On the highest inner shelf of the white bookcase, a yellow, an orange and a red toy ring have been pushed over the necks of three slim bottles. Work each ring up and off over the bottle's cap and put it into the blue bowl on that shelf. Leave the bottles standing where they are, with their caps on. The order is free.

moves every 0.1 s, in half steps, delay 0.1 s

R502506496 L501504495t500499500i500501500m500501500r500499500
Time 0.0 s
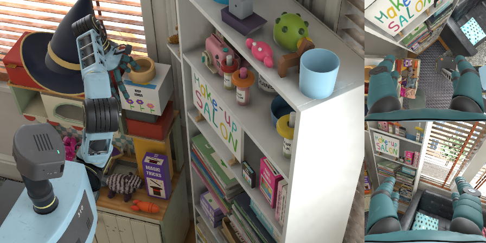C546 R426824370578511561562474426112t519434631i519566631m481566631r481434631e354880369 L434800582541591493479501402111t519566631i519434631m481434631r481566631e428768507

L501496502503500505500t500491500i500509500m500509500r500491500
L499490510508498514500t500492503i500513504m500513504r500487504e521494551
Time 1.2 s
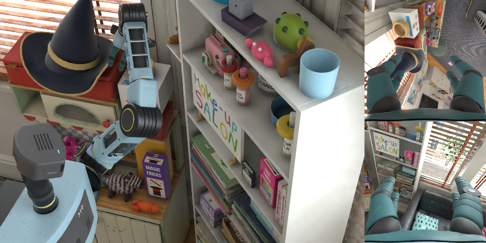C546 R426824370578511561562474426112t519434631i519566631m481566631r481434631e354880369 L431783604464582544463531412094t519555631i519445631m481445631r481555631e456782511

L531456521556516583500e564578486
L537458511556516583500e561588481
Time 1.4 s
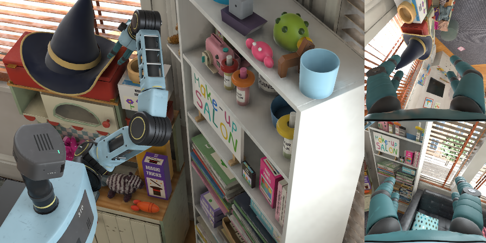C546 R426824370578511561562474426112t519434631i519566631m481566631r481434631e354880369 L432779607450565557452534419094t519555631i519445631m481444631r481555631e461789508

L544460500554516584500e557598478
L550460491554514584500e552608481
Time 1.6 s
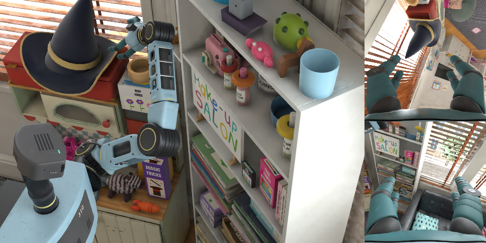C546 R426824370578511561562474426112t519434631i519566631m481566631r481434631e354880369 L435775609440543567441534426095t519555631i519444631m481444631r481556631e466798505

L559462479553514585500e545616485
L568466469551512586500e537626488
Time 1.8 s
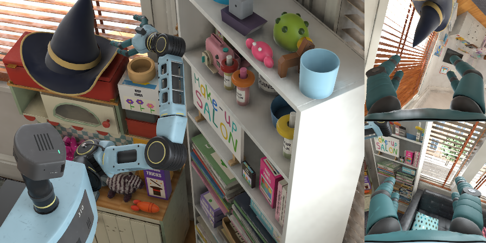C546 R426824370578511561562474426112t519434631i519566631m481566631r481434631e354880369 L439772608436519574431529433095t519555631i519444631m481444631r481556631e469808501

L575468458547510588500e530638496
Re499498498 L581472448547508588500e525652515
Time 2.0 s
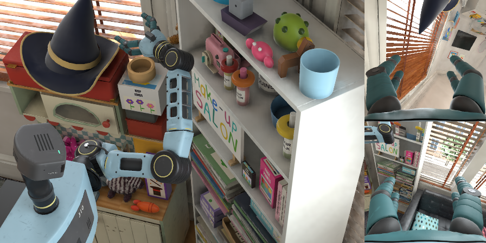C546 R426824370578511561562474426112t519434631i519566631m481566631r481434631e354880369 L446768605438487577422518440094t519555631i519444631m481444631r481556631e471820498

L588474436546504589500
L593474426544500590500
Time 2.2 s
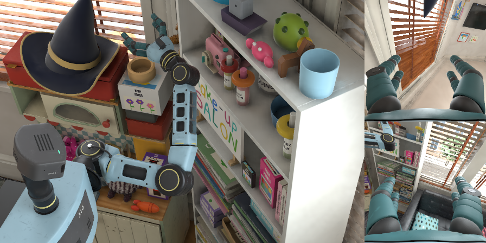C546 R426824370578511561562474426112t519434631i519566631m481566631r481434631e354880369 L450765602443470576419509442094t519555631i519444631m481444631r481556631e472834498

L597476417541496589500
L599480409537492587500
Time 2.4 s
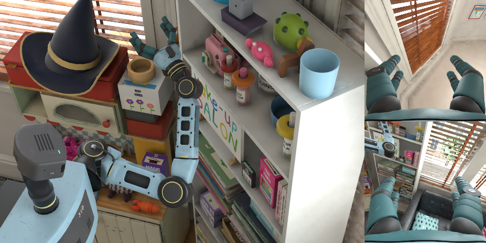C546 R426824370578511561562474426112t519434631i519566631m481566631r481434631e354880369 L460762594456444570419492442094t519555631i519444631m481444631r481556631e471846499

L598484403535490584500
L599488400533488583500
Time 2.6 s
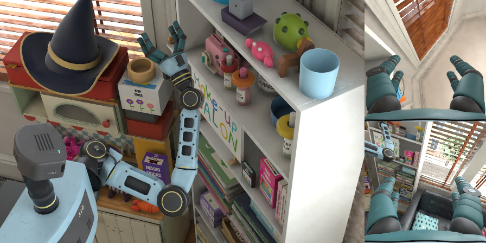C546 R426824370578511561562474426112t519434631i519566631m481566631r481434631e354880369 L466761589465432565422482439094t519555631i519444631m481444631r481556631e468856500

L598490395531488579500
L599494393528486579500
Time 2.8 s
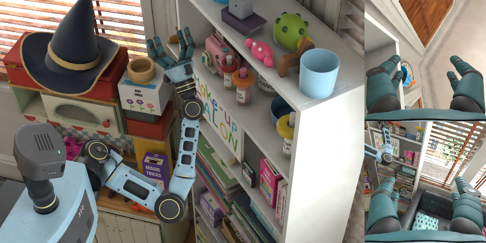C546 R426824370578511561562474426112t519434631i519566631m481566631r481434631e354880369 L473759581479421558430471435094t519555631i519444631m481444631r481556631e465863501

L598496391527484577500
L598500386525484578500
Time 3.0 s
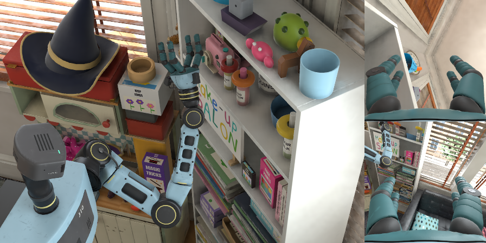C546 R426824370578511561562474426112t519434631i519566631m481566631r481434631e354880369 L481758572495415552439462430094t519555631i519444631m481444631r481556631e461868501

L597502385523482579500
L596506383522482580500
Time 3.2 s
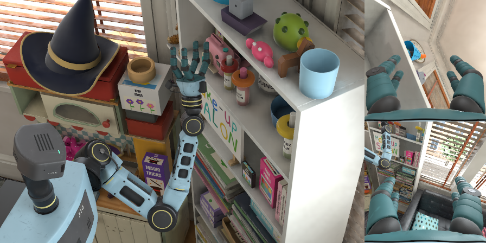C546 R426824370578511561562474426112t519434631i519566631m481566631r481434631e354880369 L491758561515412546455453424094t519555631i519444631m481444631r481556631e458871499

L595508381522484580500e493512504
L594512380520484581500e499502503
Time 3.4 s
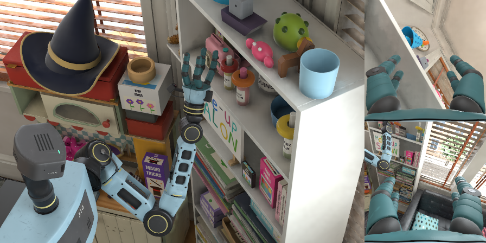C546 R426824370578511561562474426112t519434631i519566631m481566631r481434631e354880369 L497758555527414543466450421094t519555631i519444631m481444631r481556631e456872497

L592516381521484583500e508494505
L590518382520486586500e523488519
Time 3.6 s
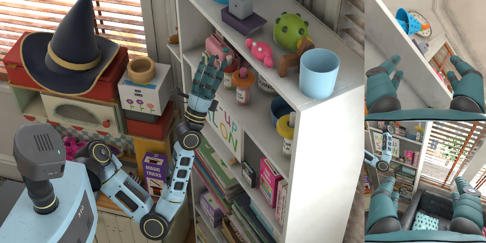C546 R426824370578511561562474426112t519434631i519566631m481566631r481434631e354880369 L504759545544420540481448417094t519555631i519444631m481444631r481556631e454872494

L588522381520488588500e541478538
L586526382522488592500e556464544
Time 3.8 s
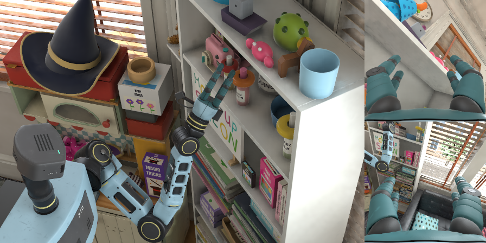C546 R426824370578511561562474426112t519434631i519566631m481566631r481434631e354880369 L512761536560430537496450413095t519555631i519444631m481444631r481556631e455871493

L581532385521490594500e563444532
L577534390524492595500e567422523
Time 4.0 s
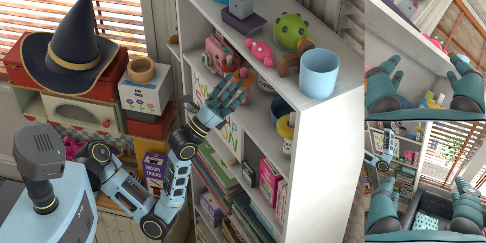C546 R426824370578511561562474426112t519434631i519566631m481566631r481434631e354880369 L519763527575445537511456411095t519555631i519444631m481444631r481556631e458869496

L568536395525496597500e559404502
L559538400527498598500e557388499
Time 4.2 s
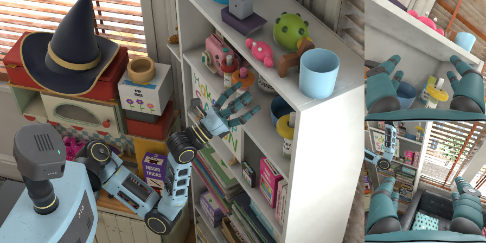C546 R426824370578511561562474426112t519434631i519566631m481566631r481434631e354880369 L526767517588468535525469408095t519555631i519444631m481444631r481556631e462863496

L551538409524502592500e548388495
L540536423524504584500e537392492
